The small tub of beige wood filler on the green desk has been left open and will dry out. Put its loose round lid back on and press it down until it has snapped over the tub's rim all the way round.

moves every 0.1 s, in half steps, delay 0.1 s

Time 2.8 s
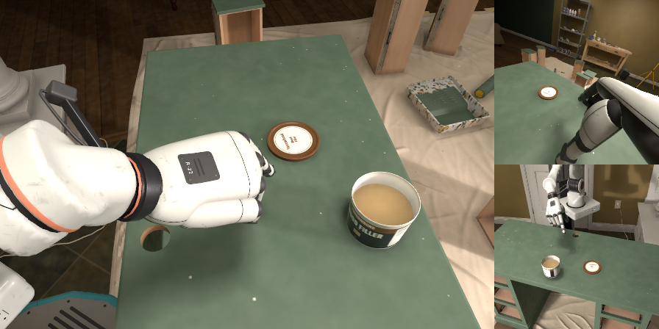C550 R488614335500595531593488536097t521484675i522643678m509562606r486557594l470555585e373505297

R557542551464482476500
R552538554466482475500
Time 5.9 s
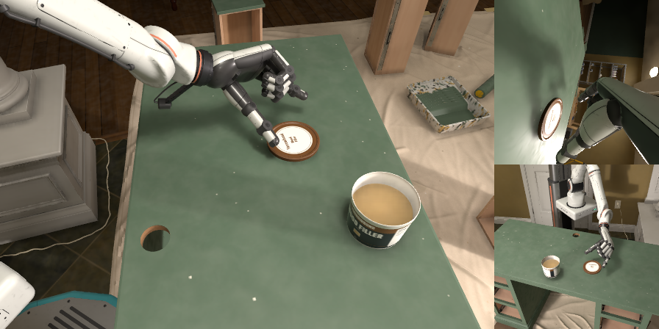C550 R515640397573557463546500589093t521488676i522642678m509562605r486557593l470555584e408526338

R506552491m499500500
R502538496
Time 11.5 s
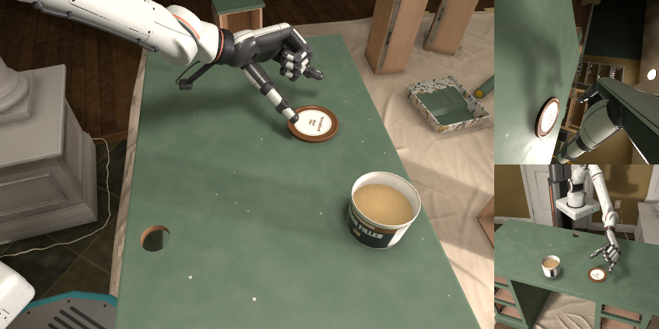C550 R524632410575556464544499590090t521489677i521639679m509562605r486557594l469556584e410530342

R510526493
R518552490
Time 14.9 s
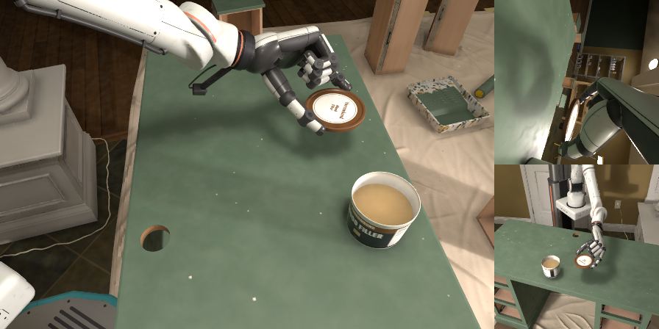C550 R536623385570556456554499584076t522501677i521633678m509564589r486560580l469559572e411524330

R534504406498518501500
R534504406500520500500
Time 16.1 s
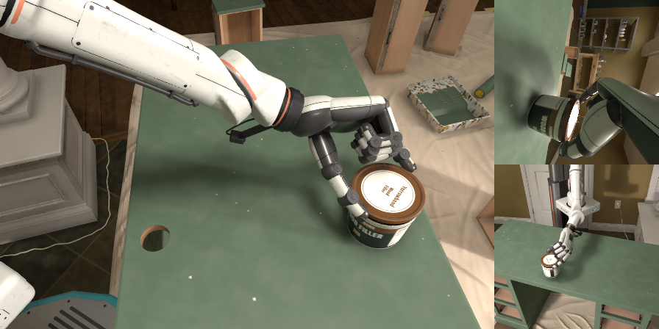C550 R549626343557556440573499569076t522501677i521633678m509564589r486560580l469559572e417524321

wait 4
R502504499
hold
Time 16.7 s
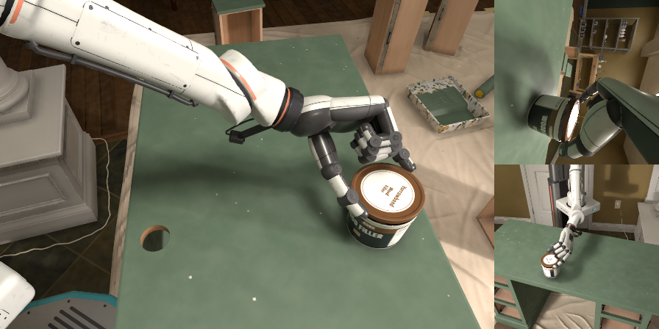C550 R549626343557556440573500569076t522501677i521633678m509564589r486560580l469559572e417524321

R502502499
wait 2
R502506496498500501500
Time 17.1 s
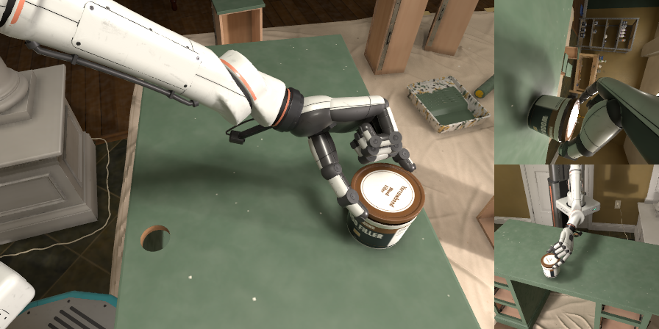C550 R549626343557556440573499569076t522501677i521633678m509564589r486560580l469559572e417524321

R504510495
R504512495498500501500
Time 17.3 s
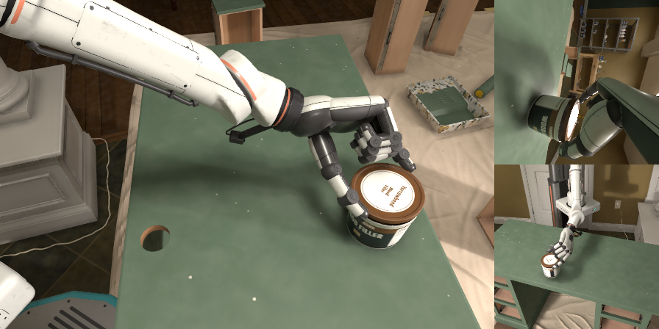C550 R549626343557556439573500569076t522501677i521633678m509564589r486560580l469559572e418525321

R503510498
R502512499
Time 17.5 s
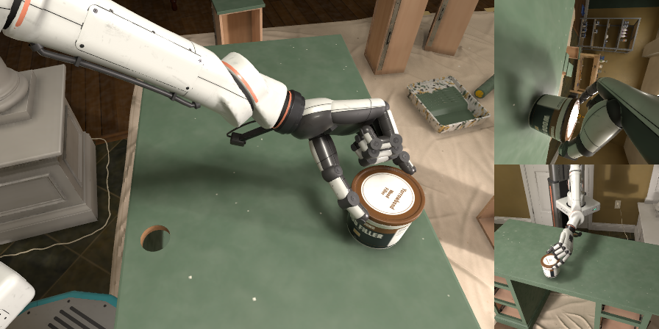C550 R550627342557556439573501569076t522501677i521633678m509564589r486560580l469559572e418525321

R500512500
R499512498
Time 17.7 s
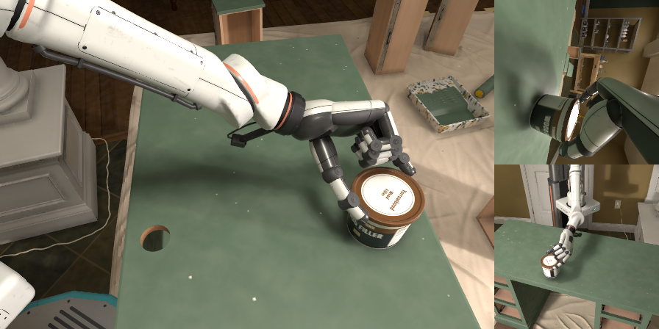C550 R550628343557556439573501569076t521501677i521633678m509564589r486560580l469559572e419526321

R501512497
hold
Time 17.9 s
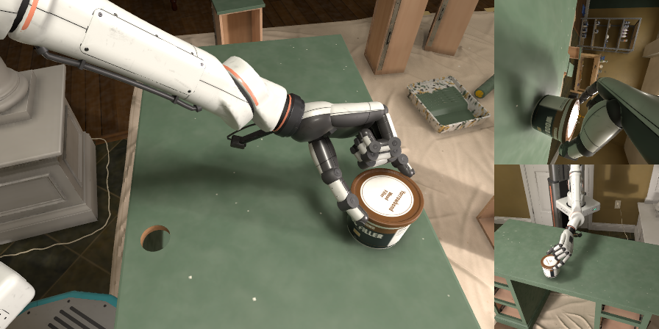C550 R549629343557556439573501569076t521501677i521633678m509564589r486560580l469559572e419526321

hold
R502510499t500516501i501485502r499501500l500500501
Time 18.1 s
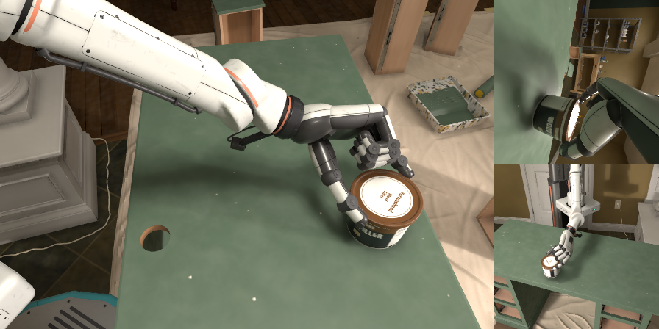C550 R550629343557555439573501569076t521501677i521633678m509564589r486560580l469559572e419526321

R502516499t501527500i502474501m500500501r499501501
R501520497t502536499i503466500
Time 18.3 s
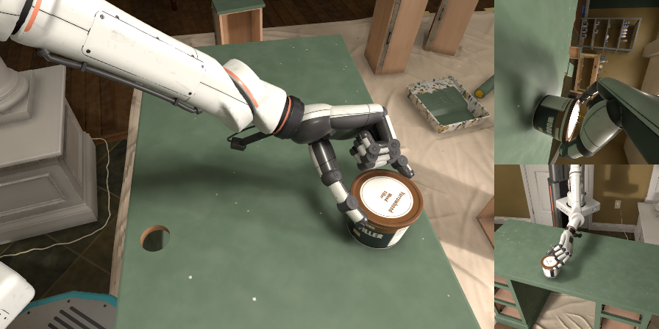C550 R550630343557555439573501569076t519501677i520632678m509564589r486560580l469559572e419526322

R501524497i503466500r500501500
R501528497t505537499m500500499
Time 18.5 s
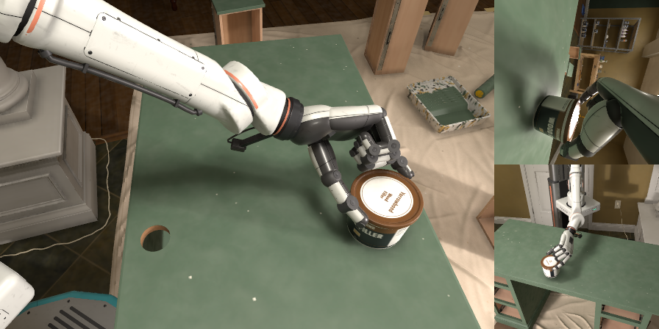C550 R550631343557555439573500568075t517501676i520632678m509564590r485561581l468559573e420527322

R501530497i504466500r500501499l501500499
Rt506536499i504465500
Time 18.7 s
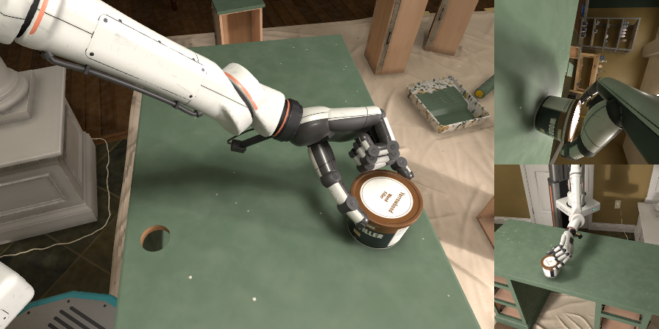C550 R549631343557555439573500568075t516501676i518631678m509564590r486561580l468559573e420527322

R502526496
hold
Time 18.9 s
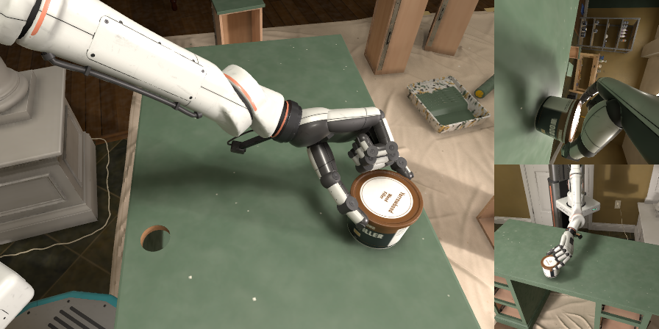C550 R549631343557555439573500568075t515501676i518631678m509564589r486561580l469559572e420527322

hold
R501516494t506528501i504474501
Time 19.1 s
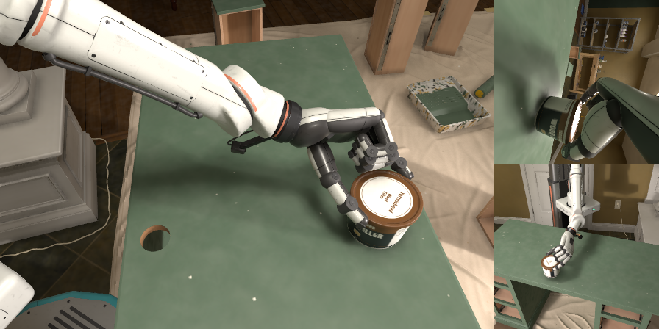C550 R550632343557555439573500568076t514500676i518631678m509564589r486561580l469559572e420527322

R501508494t502509501i501491501
R501504494t500499500i500501500
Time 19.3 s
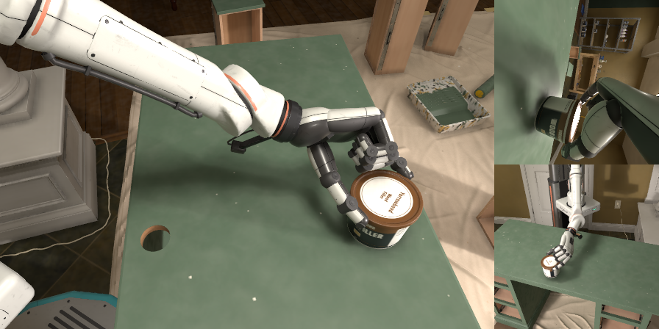C550 R549631343557555439573500568076t515500676i518631678m509564589r486561580l469559572e420527322

R501500494t499499500i500501500
R502498496t499498500i500501500
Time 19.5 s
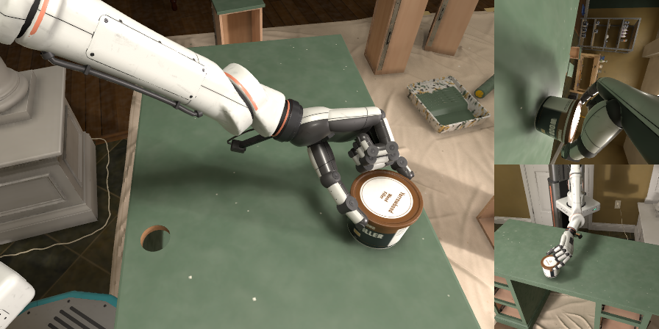C550 R549631343557555439573501569079t515499676i517634677m509564589r486561580l469559572e420527322

R502496496t499498500i500501500
R502492496t501494500i501505500m500499502r500499502l500499502
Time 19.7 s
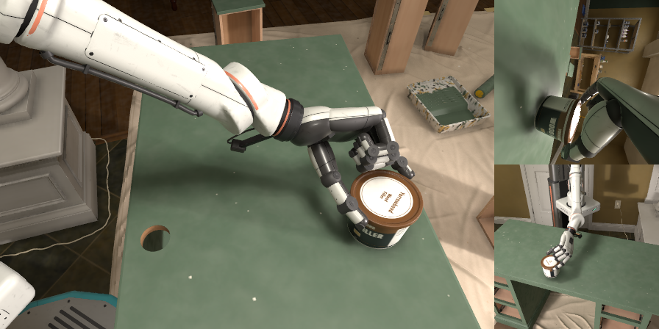C550 R550630343557556439573501569081t514497676i517635677m509564589r486561580l469559572e420526322

R501486497t504491500i503507501m500499508r500500505
R500472500t505492501m500497510r500499506l501497507
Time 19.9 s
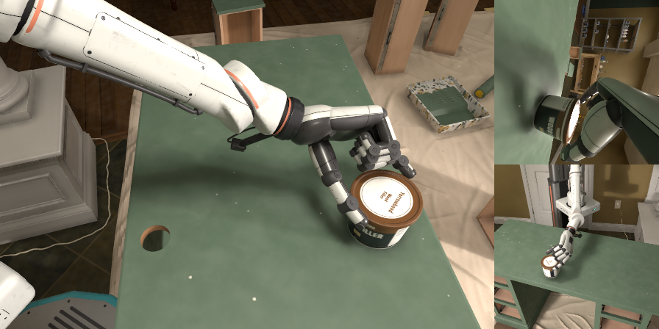C550 R550629342557556439573501569088t516492676i518640678m509563592r486561582l468558574e419526321

R499458503t505496501i503504500m500498510r500499504l501499504
R491442511m500500508r500496506l501498507
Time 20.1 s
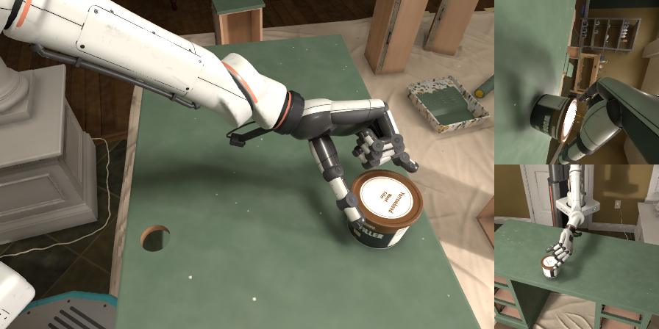C550 R549624343557555439573501569092t519488676i520642678m509561599r486560586l469557578e417524320

R477432523r500497505l501499506
R465430537m500501503r500498505l501499506
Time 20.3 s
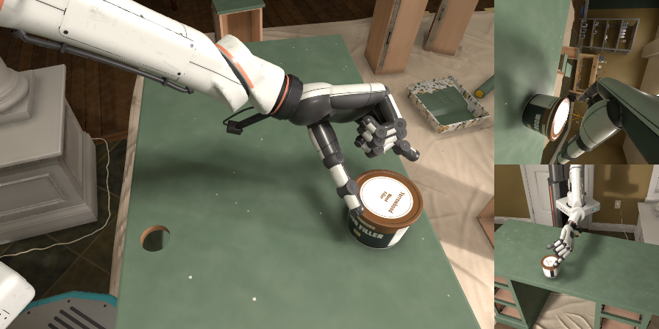C550 R547617345557556439573501569092t520488676i521641678m509562604r486557590l469556582e412521320

R457432547t501500500r500500503
R459444543m500500501r500500503
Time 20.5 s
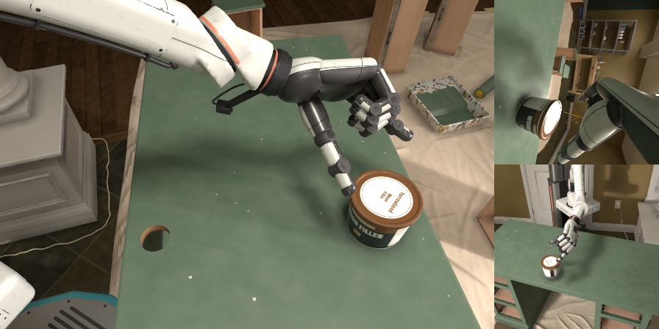C550 R542609351557555440572500569092t521489676i521641678m509562605r486557592l470555584e407518320

R467460533
R483480517
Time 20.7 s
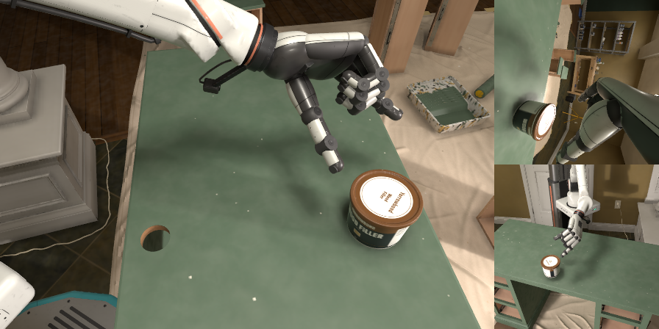C550 R538603355557555440572500569092t521488676i521641678m509562605r486557594l470556585e404516320

hold
hold
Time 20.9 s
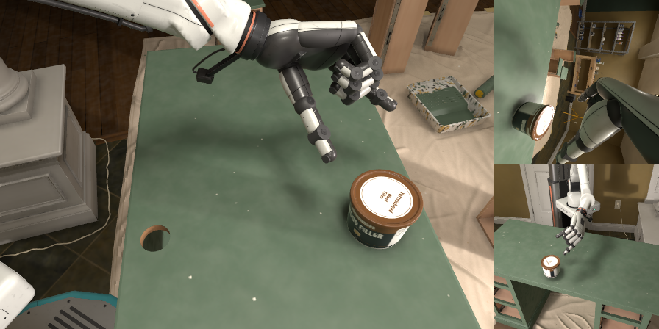C550 R538603355557556439573501569092t521488676i521641678m509562605r486557594l470556585e403516320

hold
hold
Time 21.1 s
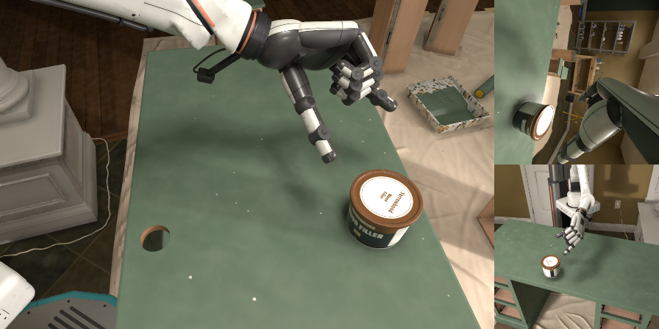C550 R538603355557556439573501569092t521488676i521641678m509562605r486557594l470556585e403516320

hold
hold
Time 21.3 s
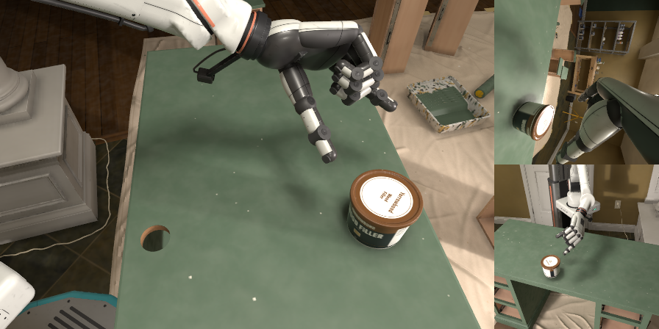C550 R538603355557556439573501569092t521488676i521641678m509562605r486557594l470556585e403516320

hold
hold
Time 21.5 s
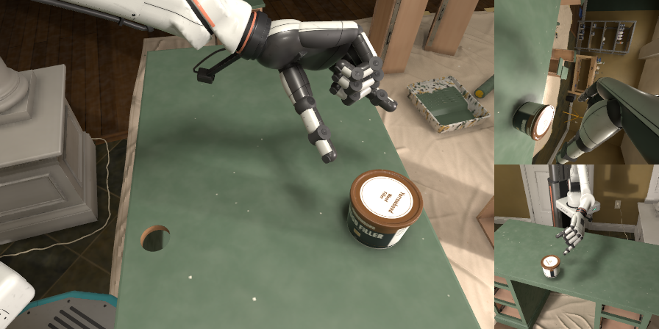C550 R538603355557556439573501569092t521488676i521641678m509562605r486557594l470556585e403516320

hold
hold
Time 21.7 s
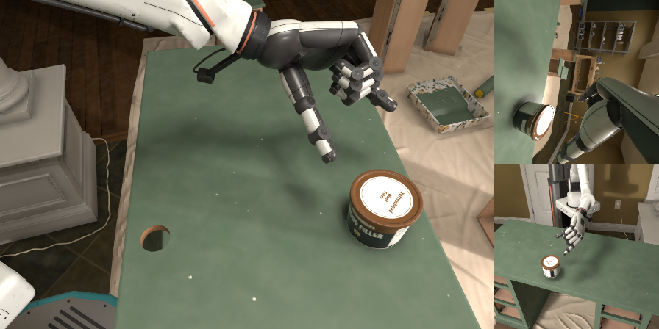C550 R538603355557556439573501569092t521488676i521641678m509562605r486557594l470556585e403516320

done
